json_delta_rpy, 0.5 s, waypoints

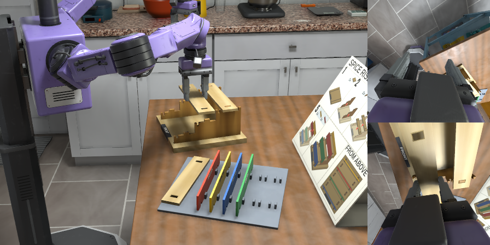R 433 -277 157, -1 -1 -100, 99 -13 -1, 48. L 584 193 241, 0 0 -100, 50 -87 0, 94. Base. Camera -86 -1545 689, 32 85 -41, 93 -36 -2

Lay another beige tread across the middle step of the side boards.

{"right": {"position": {"x": 34.1, "y": 61.2, "z": -45.4}, "rotation": {"roll": 0.5, "pitch": -0.5, "yaw": 0.0}, "grip": 0.41}, "left": {"position": {"x": 0.0, "y": -0.1, "z": 0.0}}}
